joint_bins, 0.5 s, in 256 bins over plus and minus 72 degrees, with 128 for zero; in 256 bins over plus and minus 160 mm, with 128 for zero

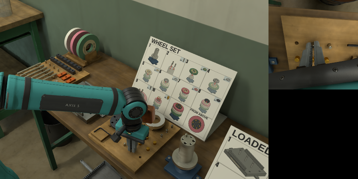R joints 48 -13 124 0 70 -48, 356 -323 857, 0 1 -100, 0 100 1, 7. Base. Camera -211 -608 1644, 70 34 -62, 44 -90 0

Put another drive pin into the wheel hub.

129 127 120 128 137 127 0 128 128 128
